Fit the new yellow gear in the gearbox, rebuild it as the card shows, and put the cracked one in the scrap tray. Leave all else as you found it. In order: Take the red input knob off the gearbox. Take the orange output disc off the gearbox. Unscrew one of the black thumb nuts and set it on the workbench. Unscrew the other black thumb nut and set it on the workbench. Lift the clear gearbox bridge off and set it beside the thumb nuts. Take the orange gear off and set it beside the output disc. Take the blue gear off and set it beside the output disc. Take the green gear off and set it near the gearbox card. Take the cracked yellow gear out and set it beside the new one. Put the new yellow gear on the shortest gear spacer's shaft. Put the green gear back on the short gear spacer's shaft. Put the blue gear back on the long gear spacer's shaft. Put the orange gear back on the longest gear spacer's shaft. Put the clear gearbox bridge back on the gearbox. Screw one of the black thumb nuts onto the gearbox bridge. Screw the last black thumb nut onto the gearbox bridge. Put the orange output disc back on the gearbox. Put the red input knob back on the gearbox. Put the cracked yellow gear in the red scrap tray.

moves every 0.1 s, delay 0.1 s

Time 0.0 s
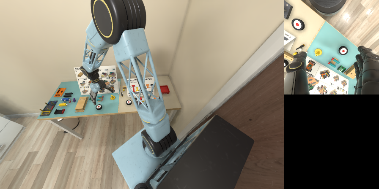C550 R417665380501600499423500436152t500408676i530590678m500590678r470590678e488518332

hold
R500487500
R500468500
R501451499
R501445499
R500443500
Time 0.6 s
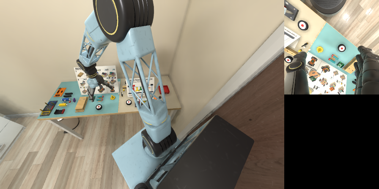C550 R417647380500600500423500436152t500408676i530590678m500590678r470590678e495513324

R500443500
R500445500
R500449500
R500464500
R500484500
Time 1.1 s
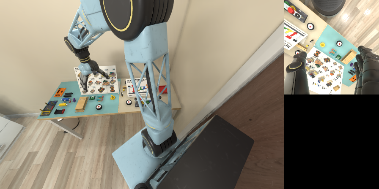C550 R417621380500600500423500436152t500408676i530590678m500590678r470590678e502508314

hold
hold
hold
hold
R501500501
R503500503501501500500
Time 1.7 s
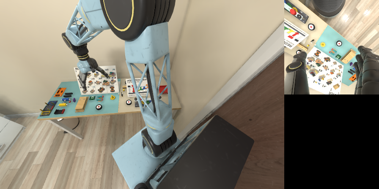C550 R417620380501600499423500436152t500408676i530590678m500590678r470590678e502508314

R505500505502502499500
R507501507502502499500
R508502509503503499500
R511502511504504499500
R513501512504504499500
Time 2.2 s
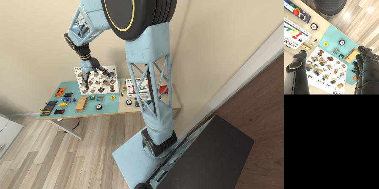C550 R421621385502600504420504440152t500408676i530590678m500590678r470590678e503508313

R514501514504504499500
R516502517505505499500
R519502518506506499500
R521501518507506498500
R523500520507506498500e502498491
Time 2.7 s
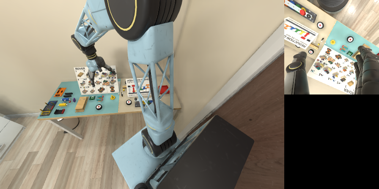C550 R430622394505599513415511449152t500408676i530590678m500590678r470590678e505507311

R525500521508507499500
R527500521508507499500
R530499522509508498500
R531498523509508498500
R533498523509508499500
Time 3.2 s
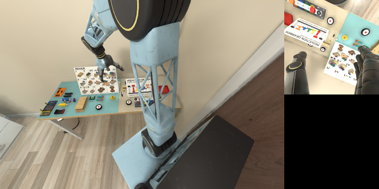C550 R445621406510596526409520463152t500408676i530590678m500590678r470590678e507506307

R536497523510508499500
R538497523510508499500e506497489
R538496522510508500500e506497488
R539495520510508500500e508497489
R543495520511508500500e510497489
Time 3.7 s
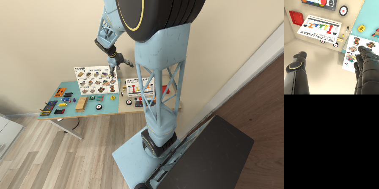C550 R465619419515590541405525481152t500408676i530590678m500590678r470590678e511505303

R543495518511508501500e510497489
R543495516510508501500
R545495514510507501500
R546496513510507502500
R546496510509507503500
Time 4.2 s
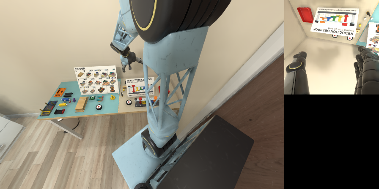C550 R489617428520582554403523500152t500408676i530590678m500590678r470590678e517503297

R545498508509507503500
R545500505509506504500
R544501502508506505500
R544502499507506505500e516499488
R542505496506505505500e517500489
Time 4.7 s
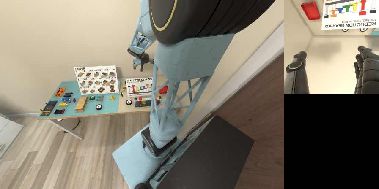C550 R511616430520575563402515513152t500408676i530590678m500590678r470590678e523503292

R545509493506506507500e521500488
R547511489506505509500e522500487
R538512488505503509500e519500488
R530513488503502509500e516501490
R523514488503499510500e515502491
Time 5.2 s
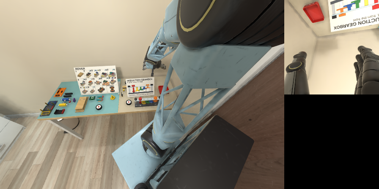C550 R532622426513572568402498521152t500408676i530590678m500590678r470590678e534503286

R516512490503495510500e513501493
R506509492502491508500e509501496
R498505496502489507500
R494502498502487506500
R490499498503486505500
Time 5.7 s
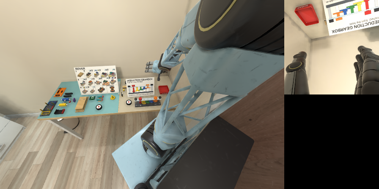C550 R534626422491569572402483504152t500408676i530590678m500590678r470590678e538503284

R488497497503485505500
R487495496503484504500
R488495494502483504500
R488494491502483504500
R488495489502484504500
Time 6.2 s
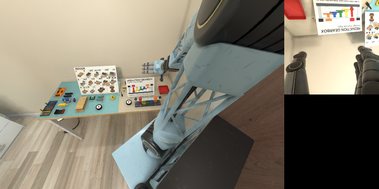C550 R527623419465564568406476475152t500408676i530590678m500590678r470590678e538503285

R489496486501484504500
R491498484500484504500
R493500483500486505500
R496502482499487505500
R499505482497489504500
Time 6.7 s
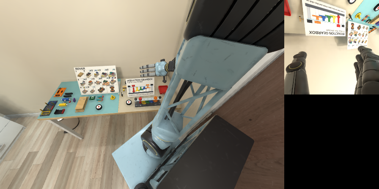C550 R522622410443560556418469451152t500408676i530590678m500590678r470590678e532503290

R503508484496493503500
R506509488496496503500e474502527
R508509491496498502500e471503529
R507509494496500501500e471504527
R509508495497501500500e472505525
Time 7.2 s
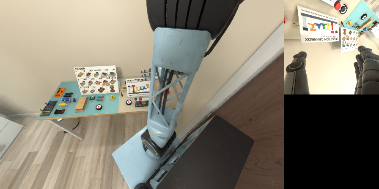C550 R525627403437561548423462448152t500408676i530590678m500590678r470590678e520504302

R509507496498501500500e473506524
R508506497498501500500e474507523
R508505497498502499500e475507521
R508504497e475507520
R507503496499500498500e475508519
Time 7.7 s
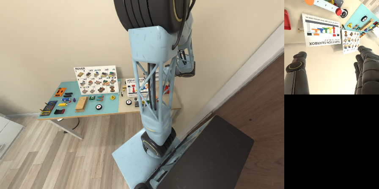C550 R530630401439564548422462451152t500408676i530590678m500590678r470590678e506507314

R507503496499499497500e474509517
R505502496499498496500e474509516
R504502497500497495500e474510515
R503501496500496493500e474510513
R501501495500494492500e473510511
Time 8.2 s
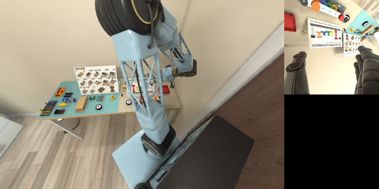C550 R533631399443569545420468448152t500408676i530590678m500590678r470590678e493513321

R500501495501492491500e474511510
R500502495500490490500e474512509
R499501494500489490500e474512507
R497501493500488489500e474512504
R497501493500486488500e473512502
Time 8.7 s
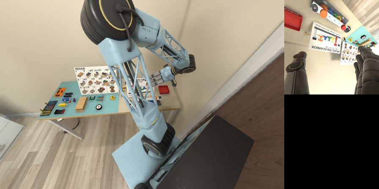C550 R532631396450579535427483434152t500408676i530590678m500590678r470590678e479519325

R497500493499485487500e474513501
R498499493499484487500e474513499
R498498492499484488500e475512498
R498497492499484488500e476512497
R498496493499484488500e476511496
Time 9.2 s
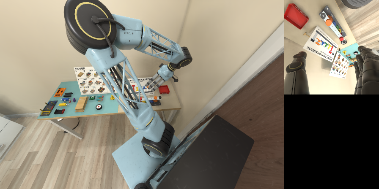C550 R532631391461590521447498415152t500408676i530590678m500590678r470590678e465525324

R499496494498485488500e478511495
R499495494498486489500e479511495
R499494494498486490500e481511494
R499494494498487491500e482511494
R500494495498488491500e483510493
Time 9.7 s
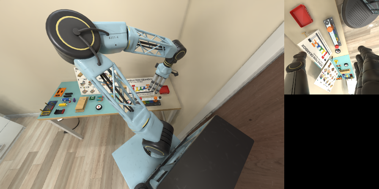C550 R531628388476596510472503404152t500408676i530590678m500590678r470590678e454531321

R500493496499488491500e484509493
R499493496499489492500e485508493
R499493495498490493500e486509494
R500493496498491494500e488508495
R500493497498492494500
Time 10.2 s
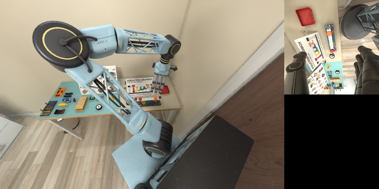C550 R532624385488599504492504400152t500408676i530590678m500590678r470590678e446535317

R499494497498493494500
R499494497499493495500
R500495497499494496500e493506496
R500496498499495497500e493506498
R499497499499496497500
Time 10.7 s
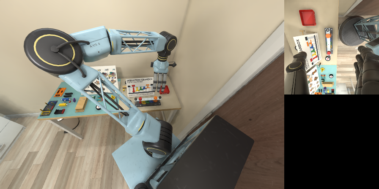C550 R531621384497600501505502400152t500408676i530590678m500590678r470590678e442538314

R500496499499497497500
R500497499499497498500
R500498500
hold
hold
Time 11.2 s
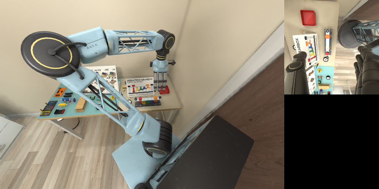C550 R531620383500600500509500400152t500408676i530590678m500590678r470590678e441539313

hold
Ri500501500r500501500
R500500499i500507497r500507497
Ri500517491r500517491
R500500500i500522487r500522487
Ri500517490r500517490
Ri500516489r500516489
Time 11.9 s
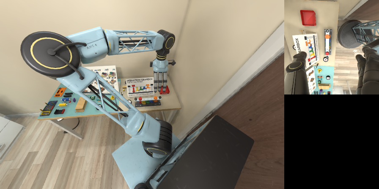C550 R531620383500600500509500400152t500407676i530609668m500590678r470609668e441539313

Ri500511492r500511492
Ri500510492r500510492
hold
R498503500t500502500m500498500
R490517502500500499500t500506500m500495500
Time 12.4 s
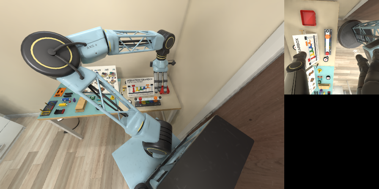C550 R531620383499600500509500400152t500407676i530624657m500590678r470624657e441539313

R482531503499500499500t500508500m500492500
R478538504t500510500m500490500
R480537504499500500500t500510500m500490500e486516503
R480536503t500509499m500490499e486516503
R479535504t500507499m500490499
